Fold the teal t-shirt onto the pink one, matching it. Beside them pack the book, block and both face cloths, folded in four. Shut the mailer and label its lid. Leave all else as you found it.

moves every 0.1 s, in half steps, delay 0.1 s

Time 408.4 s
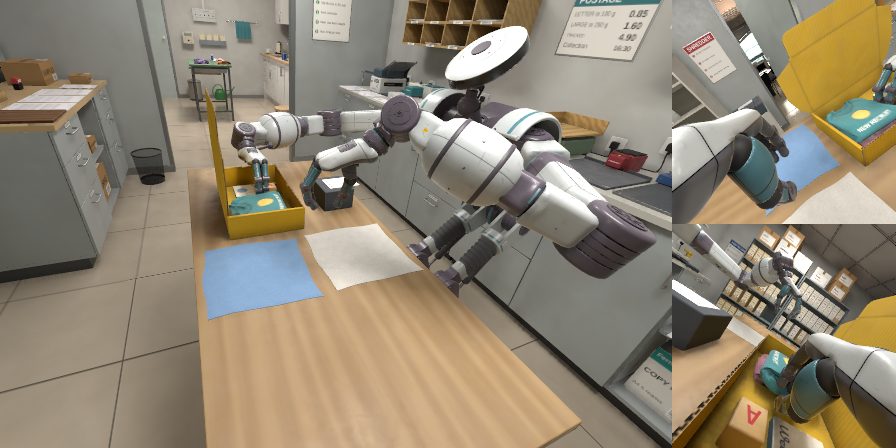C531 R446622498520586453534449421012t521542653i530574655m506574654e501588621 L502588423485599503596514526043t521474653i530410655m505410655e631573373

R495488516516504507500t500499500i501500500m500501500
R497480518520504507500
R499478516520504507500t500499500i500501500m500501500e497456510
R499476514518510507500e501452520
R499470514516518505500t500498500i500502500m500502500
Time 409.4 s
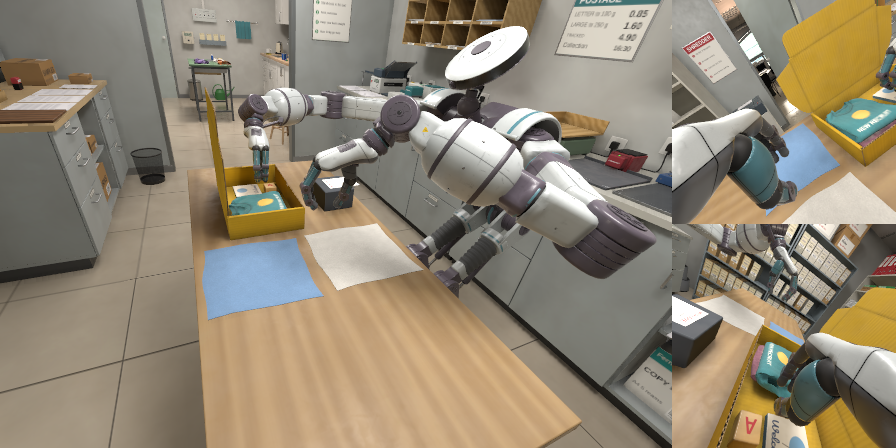C531 R446611506507597475520475405019t521538653i530578655m506578655e503569631 L502588423485599503596514526043t521474653i530410655m505410655e631573373

R512462509514522503500t501498500i500502500m500502500
R514466505510526501500t500497500i500502500m500502500
R514470503504530498500i500502500
R516474503500534496500t500498500i500502500m500502500
R520476501500534496500
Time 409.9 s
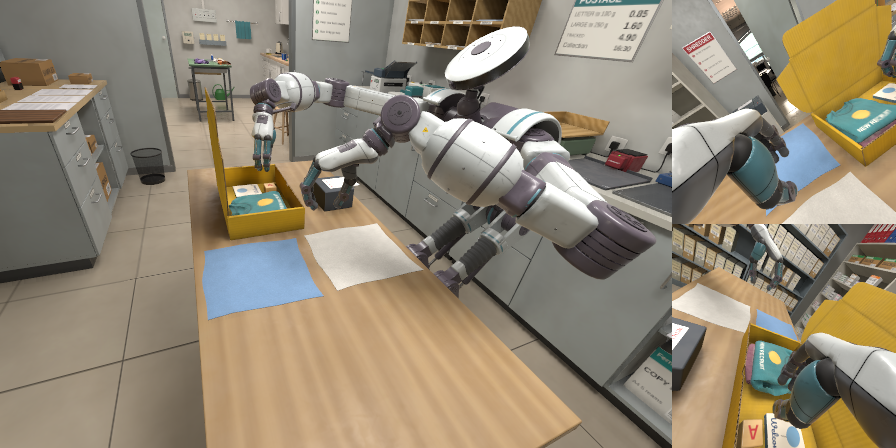C531 R449600508500599487495487401026t521534653i530581655m506581655e506557637 L502588423485599503596514526043t521474653i530410655m505410655e631573373

R522476497500534498500t500498500i500502500m500502500e517460521
R522476495502534498500m500502500
R526476494502534498500t500498500i500502500m500502500
R529480492500534498500
R531480492500534498500t500498500i500502500m500502500
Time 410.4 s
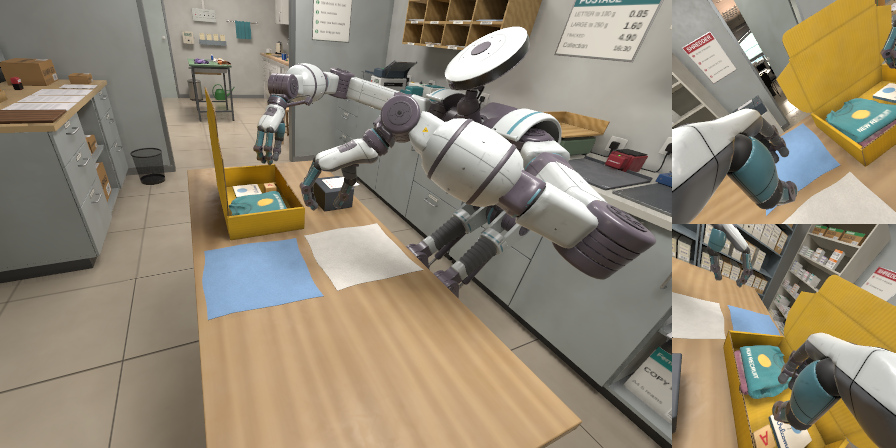C531 R454594508499599488463489408031t521532653i530584655m506584655e510547642 L502588423485599503596514526043t521474653i530410655m505410655e631573373

R533482490502534496500
R535484486502534496500t500498500i500502500m500502500e504464492
R533488484502530496500e503464488
R521492489502518498500
hold
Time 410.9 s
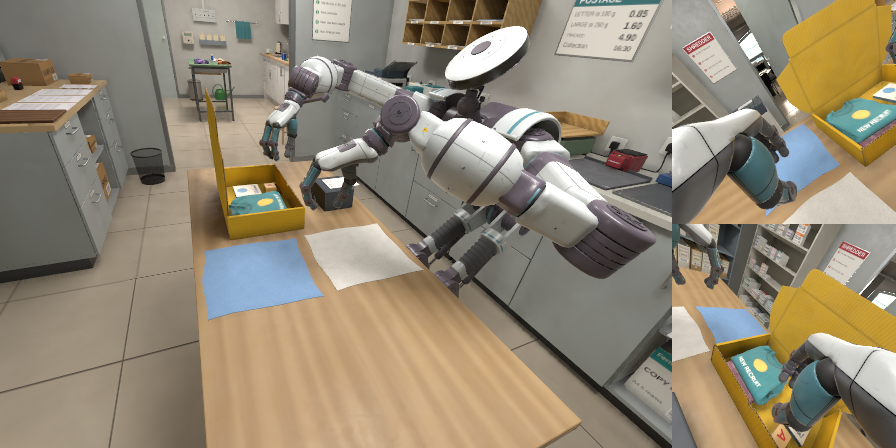C531 R463589504499599490436491424036t521530653i530587655m506587655e511538642 L502587423485599503596514526043t521474653i530410655m505410655e631573373

R500500502500502500500
hold
R500500500
hold
B499502500
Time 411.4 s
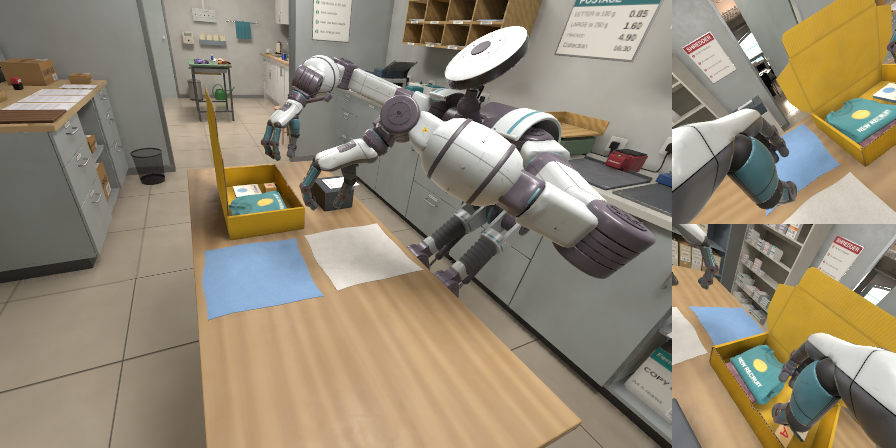C531 R464589504498600490433492426037t521530653i530587655m506587655e511537641 L501588423485599503596514526043t521474653i530410655m505410655e631573373

B499506500
B498510500
B497513500
B495517500
B495521500
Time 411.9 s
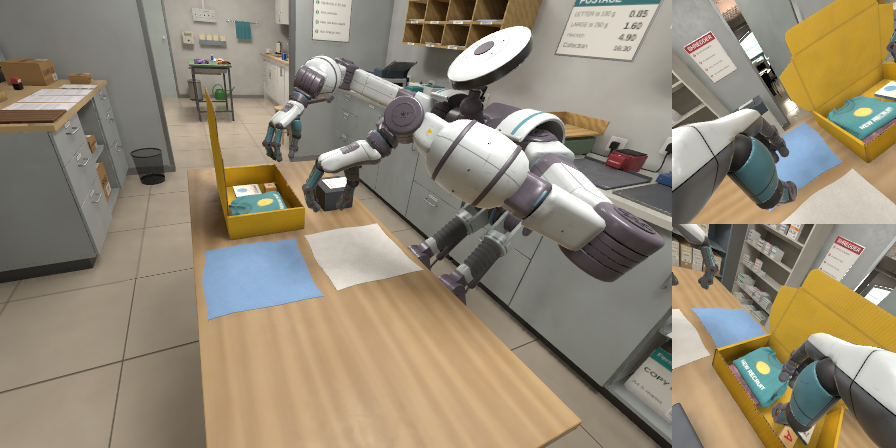C531 R466589501498600490433492426037t521530653i530587655m506587655e514537638 L504588420485599503596514526043t521474653i530410655m505410655e633573370

B494524500
B493527500
B493530500
B492533499
B492534499
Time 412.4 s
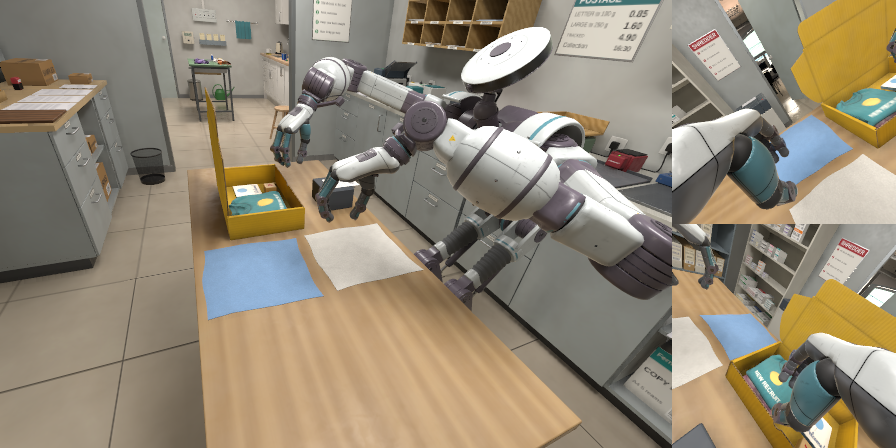C531 R475589490498600490433492426037t521530653i530587655m506587655e522537627 L512588409485599503596514526043t521474653i530410655m505410655e642573359

B491536500
B491537500
B491538500
B491538500
B490538500
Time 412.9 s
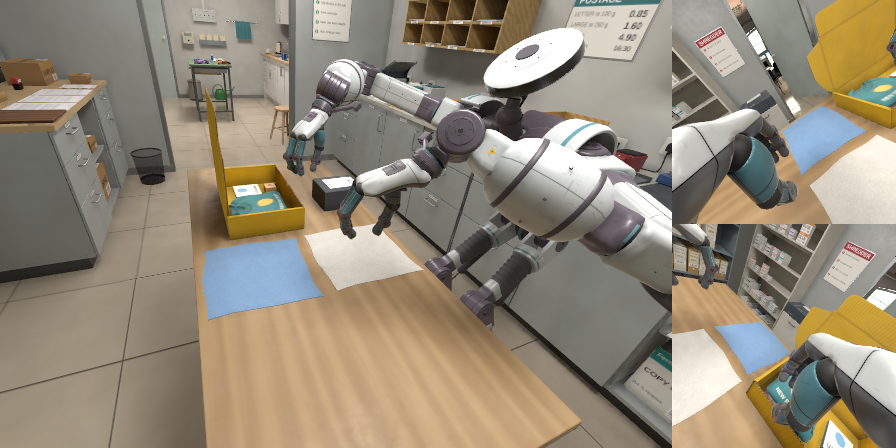C531 R487589474498600490433492426037t521530653i530587655m506587655e534537611 L524588392485599503596514525043t521474653i530410655m505410655e654573343

B490538499
B491537499
B492536500
B492534500
B492532500
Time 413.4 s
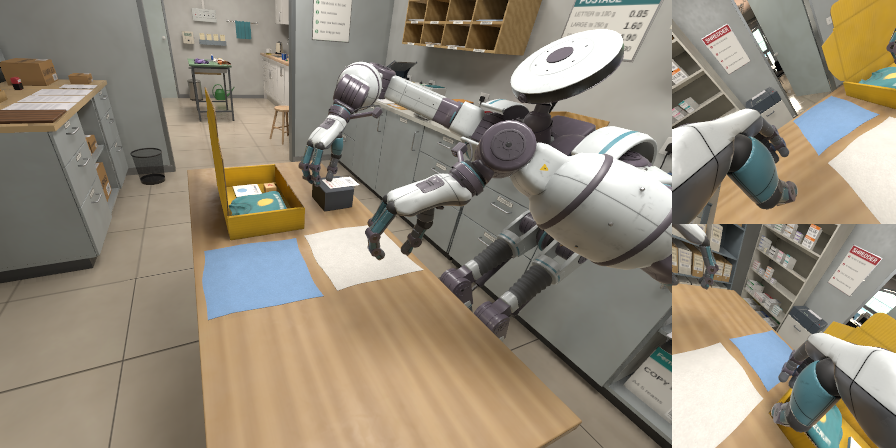C531 R500589457498600490433492426037t521530653i530587655m506587655e547537594 L537587376485599503596514525043t521474653i530410655m505410655e666573326

B493530500
B493527500
B494524500
B495521500
B496517500
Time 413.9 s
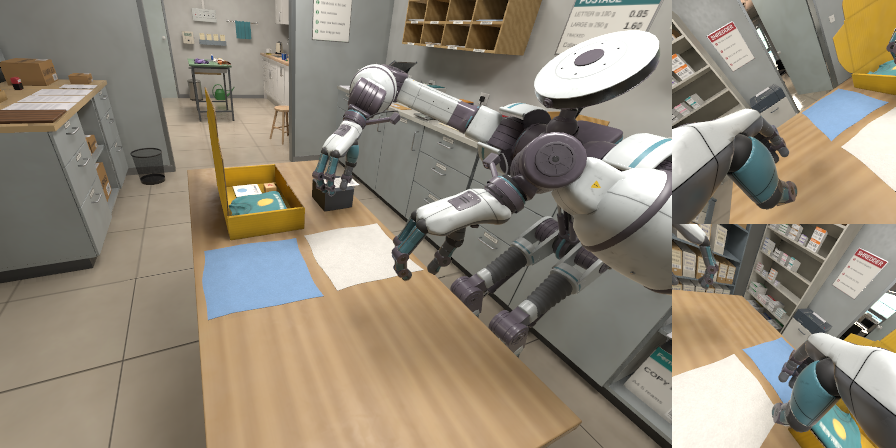C531 R509589444498600490433492426037t521530653i530587655m506587655e557537581 L547588363485599503596514525043t521474653i530410655m505410655e676573313

B497513499
B498509500
B498506500
hold
hold
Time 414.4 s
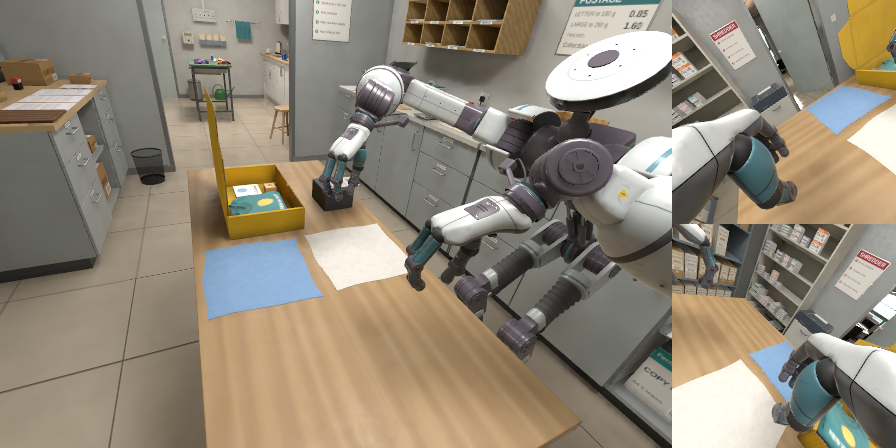C531 R513589439498600490433492426037t521530653i530587655m506587655e561537576 L550588357485599503596514525043t521474653i530410655m505410655e680573307

hold
hold
hold
hold
R515504491502490500500 L488506507498512500500t500499500
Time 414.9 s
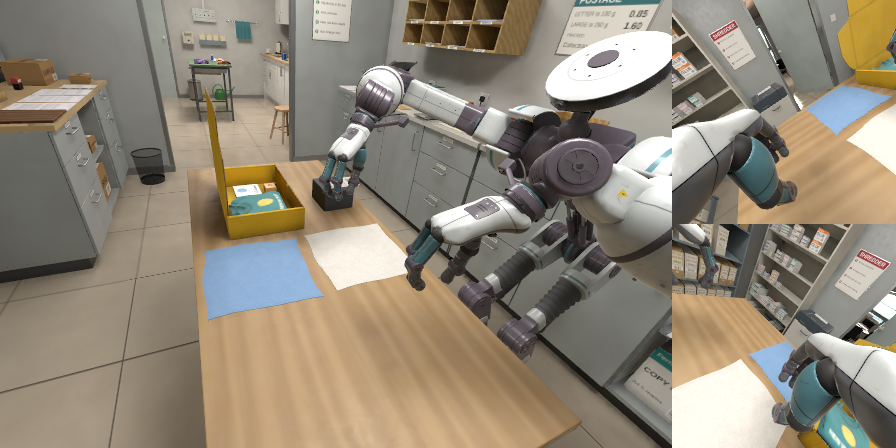C531 R513589439498600490433492426037t521530653i530587655m506587655e561537576 L550588358485599503596514525043t521474653i530410655m505410655e680573307

R529510484502480500500 L471512514498526498500i500501500
R535514480502476502500 L465516518498530498500
R535514482502476502500 L465516518498530498500m500501500
R535516482502476500500 L469516520496530500500
R537516482502474500500 L469516522498530500500t500499500i500501500
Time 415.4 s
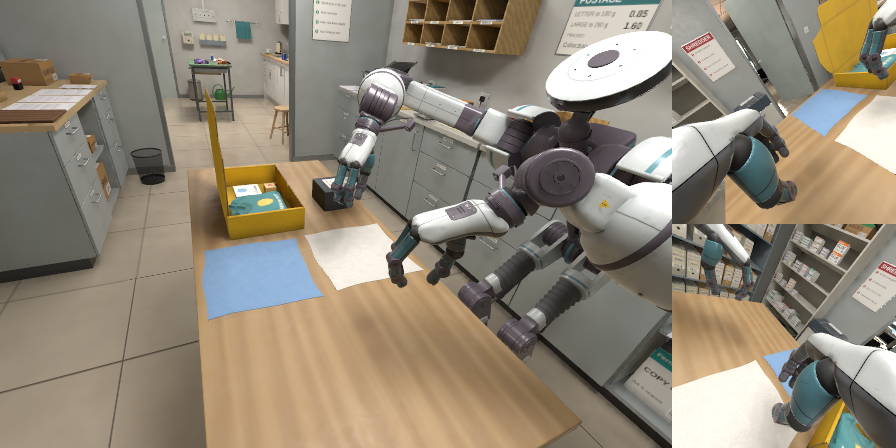C531 R519591436498600492444492417037t521530653i530587655m506587655e560539575 L545590361487599504599513508042t521473653i530411655m505410655e674575309

R535518482502474500500e493504486 L469518522498530500500
R535518482502476500500 L469520524498530498500m500501500
R535518482502476500500 L471522524498530498500t500499500e465504512
R537520482502476500500 L470522526498530500500i500501500
R537522482502476500500 L472522528498530500500
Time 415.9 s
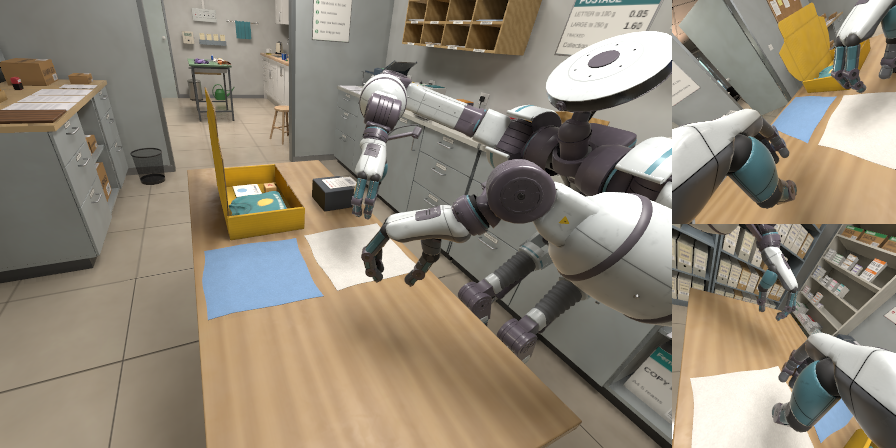C531 R530596431499600494468494406037t521530653i530587655m506587655e558541572 L536596368490599505596511476040t521472653i530412655m506412655e665578312

R537522482502476500500 L474524531498530498500m500501500
R537522482502476500500 L474524531496530498500t500499500
R537524482504476500500 L474524531496530498500
R537524482504476500500e489506477 L474524533498532500500
R537524482502474500500e489510477 L474524533500532500500
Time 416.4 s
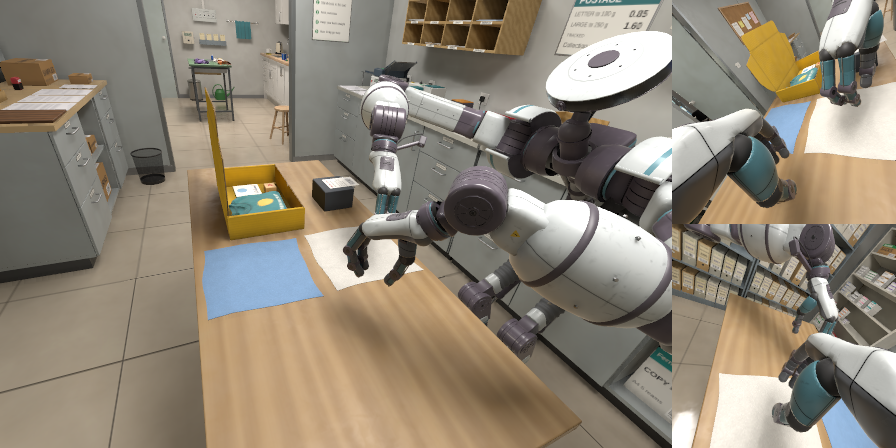C531 R540602426499600497490497401037t521530653i530587655m506587655e555545567 L529602376493600504586509449038t521471653i530413655m506413655e654581317

R537524484502474500500e489512477 L476528535500532498500
R539528484502474500500 L476528537498532498500
R539530482502474500500 L474530539498532500500
R539534484504474500500 L474532541498530500500
R539534484504476498500 L476532541498530498500e450508535
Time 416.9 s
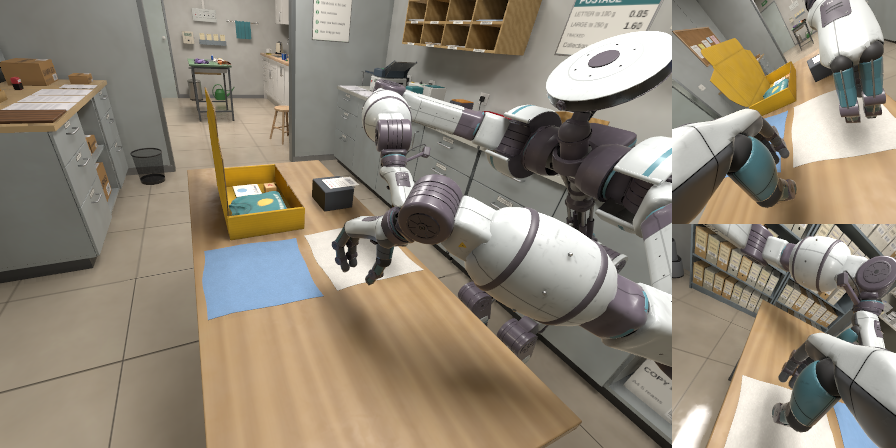C531 R551609421499600499515499401037t521530653i530587655m506587655e552548560 L522609386495600505566507425038t521471653i530413655m506413655e642586325

R539534484502476498500 L476532541498532498500e450504537
R539534484502474500500 L476534543498532498500
R537534486502476500500 L478534543498530498500
R523522491502486500500 L486520527500518500500
hold
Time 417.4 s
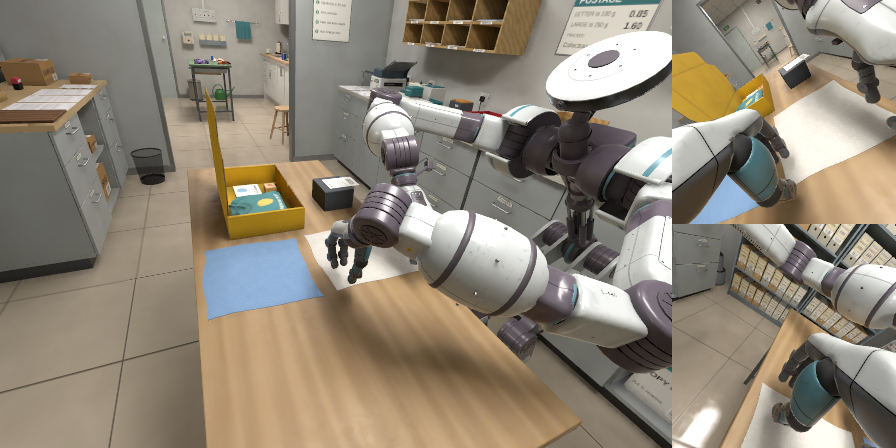C531 R562618417499600501537501407037t521530653i530587655m506587655e549554552 L516619397498600505542505409038t521471653i530413655m506413655e628589336

R502498498
hold
R500502500 L500502500
R502512504498500498500e502502508 L500512504498500500500
R504520506496500498500 L502520508
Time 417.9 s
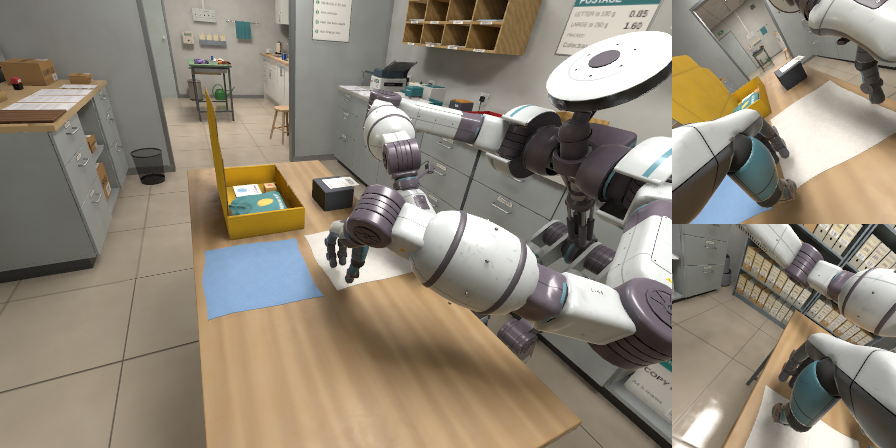C531 R563619417499600502539502408037t521530653i530587655m506587655e548555551 L515619398498600505540506408038t521471653i530413655m506413655e627589336

R502520504496500498500 L503522510
R502520504496500498500 L502518508
R500518502 L500516504
R500514502 L500514502
R500512500 L500512500
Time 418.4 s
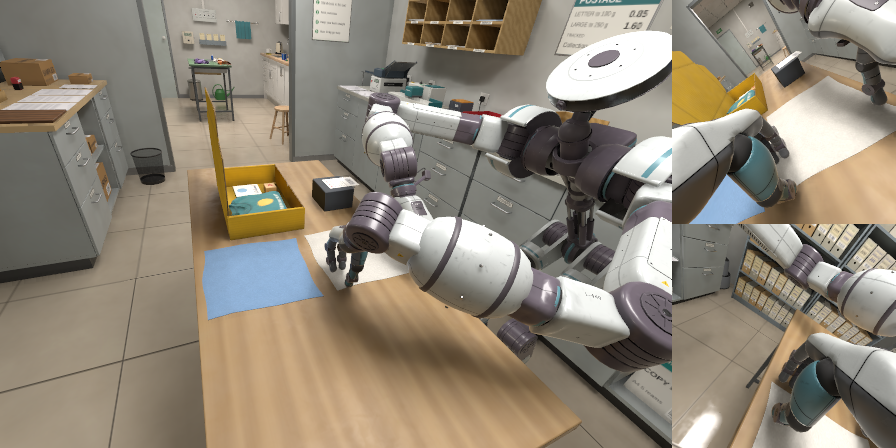C531 R563624418501600499539499408037t521530653i530587655m506587655e549558553 L516624400498600504540505408038t521471653i530413655m506413655e627592337

R500510500 L500510500
R500506500
hold
hold
R500502502t501501501i500498500m500498500 L500500502t500498500i500502500m500502500
Rt501504500i500497500 L498500504t500495499i500503499m500502499
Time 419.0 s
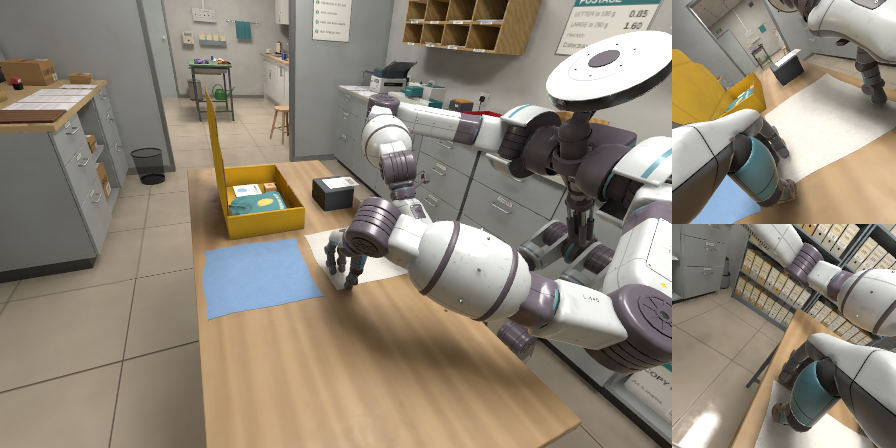C531 R563627418501600499539499408037t521530653i530587655m506587655e549559553 L516626400498600504540505408038t521471653i530413655m506413655e628593337

R498502504t502516497i499490498m500494499 Lt501483496i500511497m500506498
Rt500502500i500498500m500497500 L498502504t502479495i499514497m500508498
R498502504t500499500i500500501m500499500 Lt500504501i500497501m500500501
Rt501509498i500493499m500496499 L500500502t499509503i500495502m500500501
R500502504t502525492i500482495m500491497 L498500502m500498501
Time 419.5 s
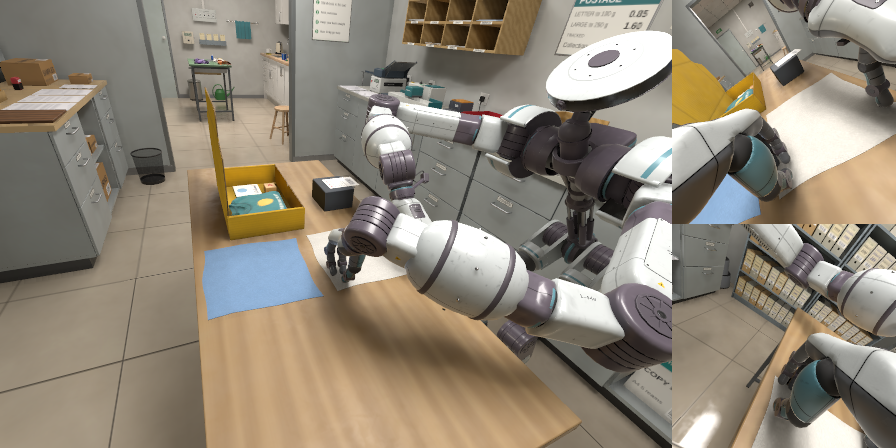C531 R563627419501600499539499408025t522537652i530582654m506582654e549560554 L515627401498600505540505408013t523455650i529424653m506420653e627593338

Rt504533487i500477491m501488495 L498500504t500494499i500505499m500503499
R498500504t503524490i499483494m501490497 L498500504t500499500i500500501m500501500
Rt502514495i499489496m500494499 L498502504t500497501i500502501m500504501
R498500502t499484506i500507503m499506504 Lt500499501i500503501m500504501
R498500502t499486506i501503503m499504504 L500500502t500497500i500506500m500505500
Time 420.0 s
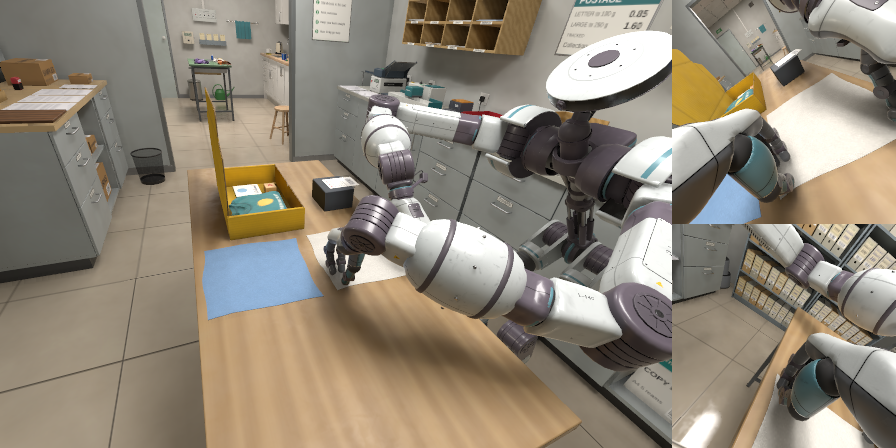C531 R562627420501600499539498408000t522557647i529569652m506569650e549560555 L515626402498600505540505408021t522461653i530420655m506420654e626593338

R498500504t499492505m500501503 L498502504500500498500t500495500i500506500m500506500
Ri500498501m500497501 Li500506500m500506500
R498502504t500504500i500496500m500496500 L498502504t500496500i500506500m500506500
R498504504t500504500i500495500m500495500 L498502504t500495500i500507500m500506500
R498504504t500504500i500495500m500495500 L498502504t500495500i500507500m500506500
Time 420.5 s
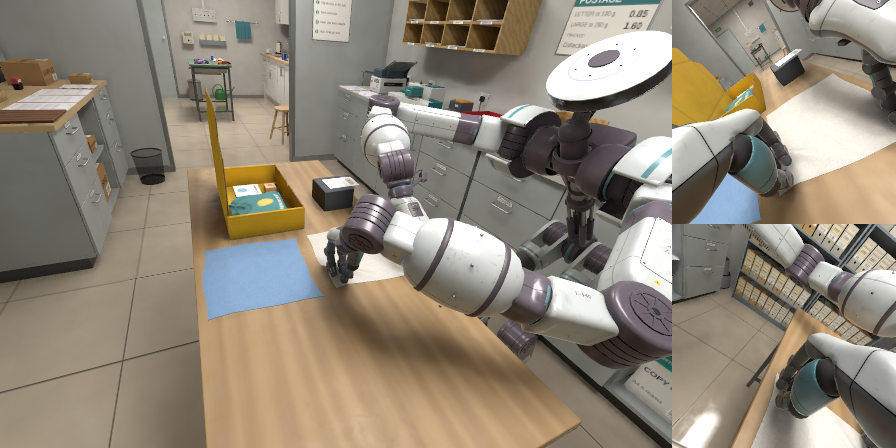C531 R562627420501600499539498408002t521548653i530570655m506571654e549560556 L515626403499600504540505408007t522456653i530429655m506430655e626593339

Rt500503500i500495500m500495500 Lt500495500i500507499m500506500
Rt500504500i500494499m500495500 Lt500495500i500506499m500506500
R500504502t500505500i500494499m500495500 Lt500494500
Rt501507498i499494498m500498499e500496500 Lt500493499
Rt503522491i499484494m501493496 Lt501486495i499510496m501505497e500496498
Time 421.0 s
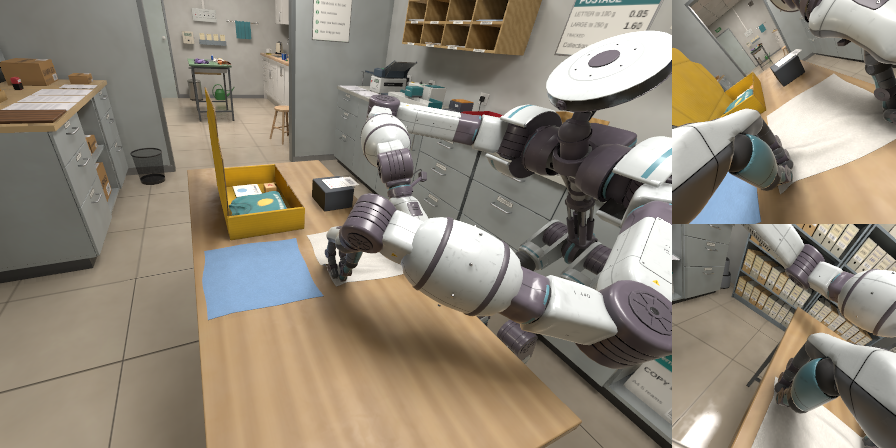C531 R562626421501600498539498408000t521551654i530564655m506563655e549560557 L514626403499600504540505408000t522451654i530436655m506439655e625593339

Rt505535483i498475488m501489493 Lt503473489i499520492m501509495
Rt506537481i498473487m501489494 L498502502t505461480i498528486m501512492
L500502502
Li495526487m501510494
hold
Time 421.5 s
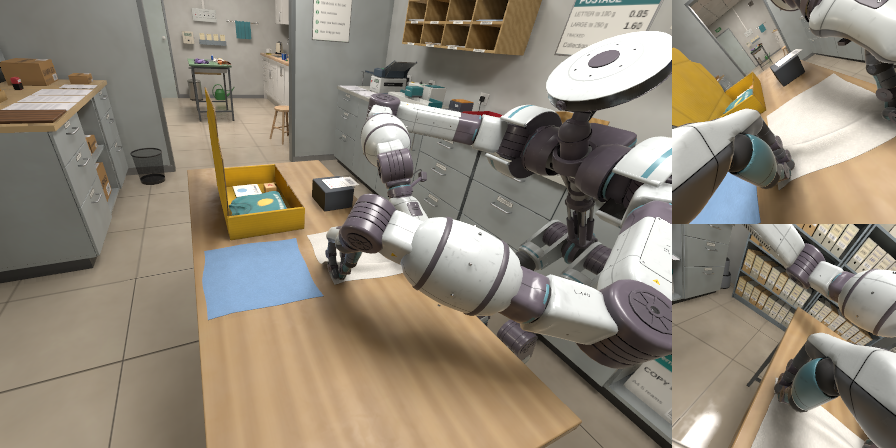C531 R562627421501600498539498408000t519555652i530563655m506561653e549559556 L514627403499600504540505408000t521446653i531438655m507442653e625592339

hold
R500494498 L500492496
R500486496 L502482494
R502480494 L502476494
R504478494 L502478494
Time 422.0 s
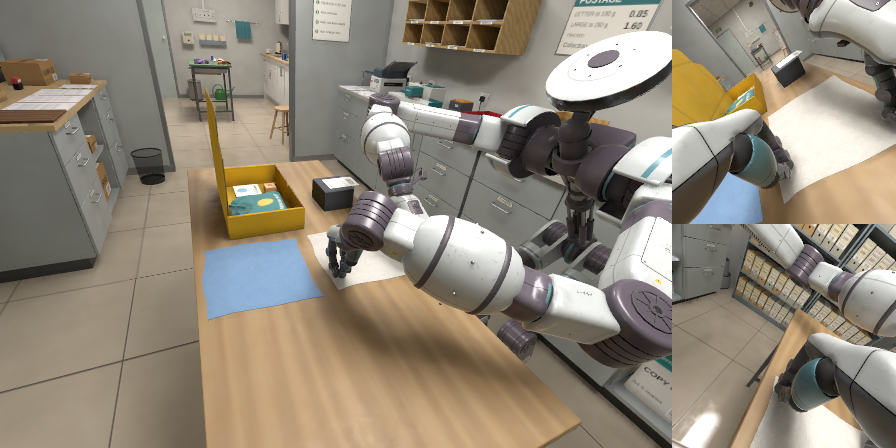C531 R562625420501600499539498408000t519555652i530563655m506561653e549559556 L515624403499600504540505408000t521446653i531437655m506442653e626592338

R502478494 L502478494
R502480494t502496501i500501500m500504502 L504480494t501502501i499499500m499494502
R502488496t501495501i500502500m499505502 L502488496t500503501i500498500
Rt501496500i501502500 Lt500503500m499494501
Rt501504498i500497499m499501500
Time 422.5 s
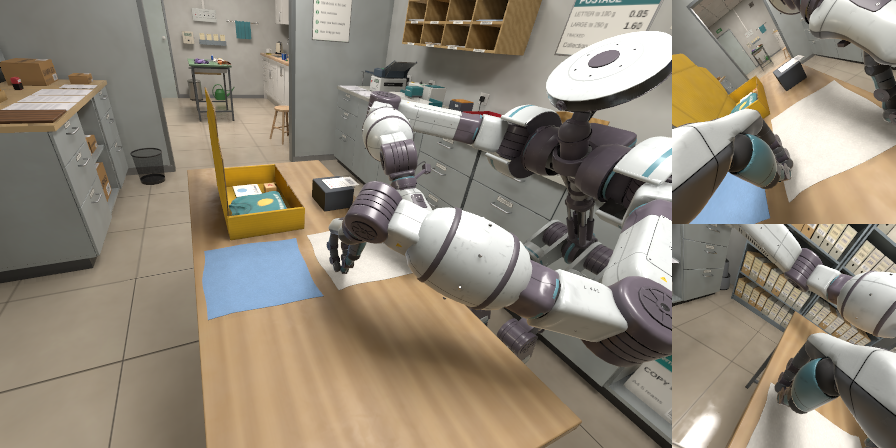C531 R563620419501600499539498408000t520552653i530565655m506563654e549557555 L515620401498600504540505408000t520448653i530435656m506438654e626590338

Rt502508497i500494498m500497499 Lt501496499i500503499m500500499
Rt503522491i499485493m501492496 Lt501495499
Rt503516494i499489495m501495497 Lt502492498i499505498m500502500
Rt502508497i499495498m501498499 Lt501498499i499502499m500501500
Rt501499500i499500500m500501500 Lt501499499
Ri499500500 Lm501501500
